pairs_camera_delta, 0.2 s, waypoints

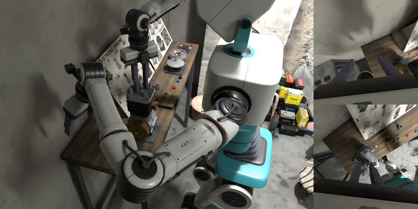R -61 -74 964, 0 76 65, 85 -34 40, 30. L -262 61 845, -36 54 76, 54 -54 64, 93. Base. Camera 824, 0 -76 -65

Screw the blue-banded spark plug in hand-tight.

R: position x=+0 y=+0 z=+0 rotation rx=-0.1 ry=-20.2 rz=-17.1 | L: position x=+1 y=+0 z=+0 rotation rx=+0.3 ry=-0.7 rz=-0.1 | base forward=+0 left=+0 turn_left=-0.1
